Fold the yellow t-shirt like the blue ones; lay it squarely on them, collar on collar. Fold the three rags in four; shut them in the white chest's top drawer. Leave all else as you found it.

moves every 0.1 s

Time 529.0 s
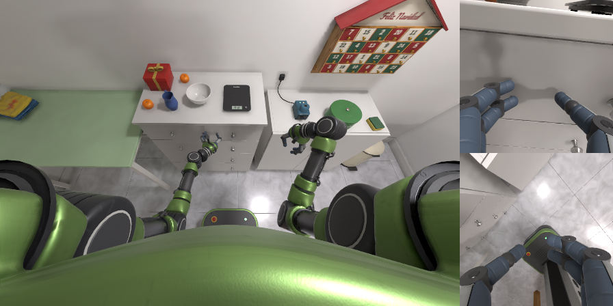C565 R570666340500600500576500435029t500476645i512522646m488522647e556655260 L468707382500534594600500500057t500536646i512459647m488466647e442655250 E500564

L499495466498500500500i500502500
L498494464496500500500i500505500
L498493463495500500500
L497492463495501500500
L496491463494501500500
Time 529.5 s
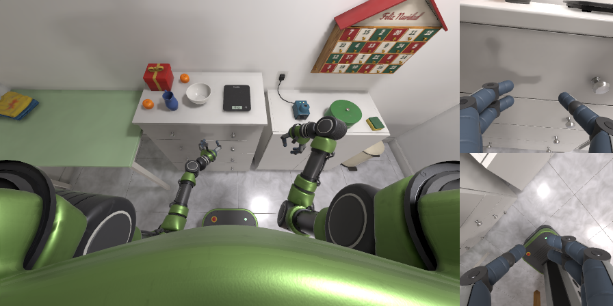C564 R570666340500600500576500435029t500476645i512522646m488522647e556655260 L467705367501539592600500499060t500539646i512462646m488462647e440654235 E500564

L495490464494500500500
L494489464494500500500
L493488464494500500500
L492487464494500500500
L493487467495500500500
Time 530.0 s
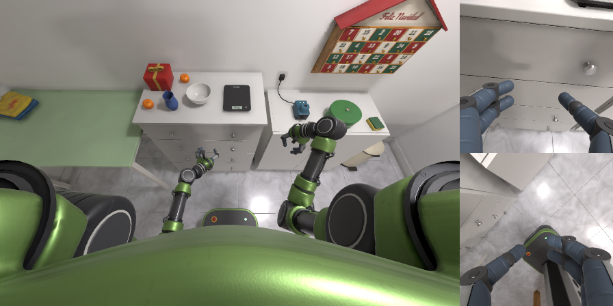C564 R570666340500600500576500435029t500476645i512522646m488522647e557655260 L465700351501548588600500499060t500539646i512462646m488462647e439650219 E500564

L493488470495500500500
L494490476
L495492482497500500500
L497495489
hold
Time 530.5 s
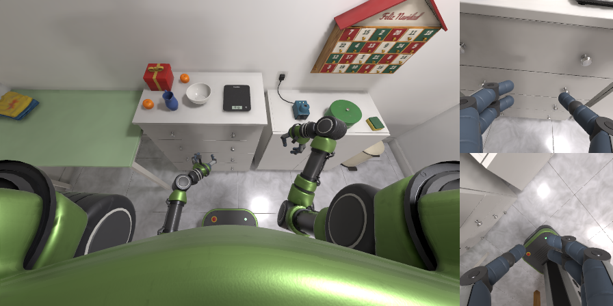C564 R570666341500600500576500435029t500476645i512522646m488522647e557655260 L462696341501553585600500499060t500539646i512462646m488462647e440647210 E500564

L499499497
hold
hold
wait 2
E503498
E521488
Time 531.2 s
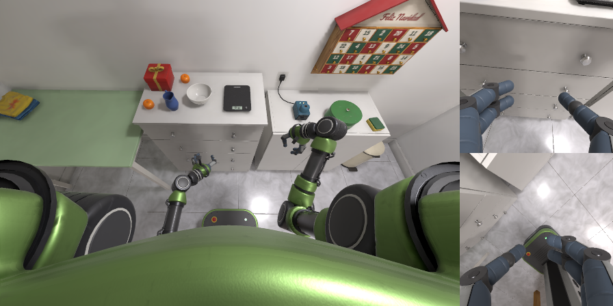C564 R571666340500600500576500435029t500476645i512522646m488522647e557655260 L463696341502553585600500498060t500539646i512462646m488462647e440647210 E501564

E552472
E586453
E615437
E632427
E635426
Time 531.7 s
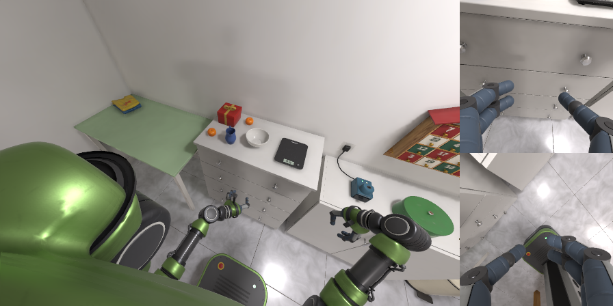C548 R612670285500600500533500406029t500476645i512522646m488522647e560659223 L519700340544553573586500449060t500539646i512462646m488462647e434651238 E530548

E623433
E596447
E560467
hold
hold
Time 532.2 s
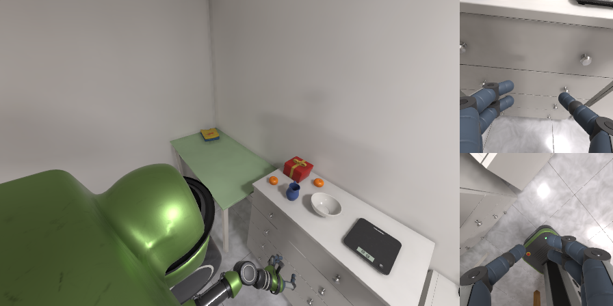C535 R623674232500600500493500400029t500476645i512522646m488522647e551663196 L560704320569553549558500418060t500539646i512462646m488462647e441655261 E554535

hold
hold
hold
hold
hold
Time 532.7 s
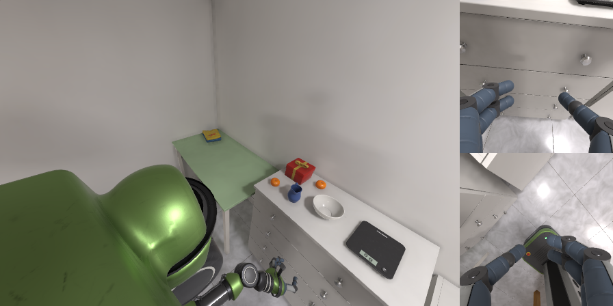C535 R623674232500600500492500400029t500476645i512522646m488522647e550663196 L561704319570553548557500418060t500539646i512462646m488462647e441655261 E554534

hold
hold
hold
hold
hold
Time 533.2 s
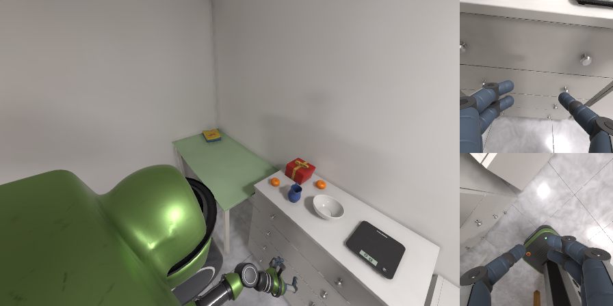C535 R623674232500600500492500400029t500476645i512522646m488522647e550663196 L561704319570553548557500418060t500539646i512462646m488462647e441655261 E554534

done
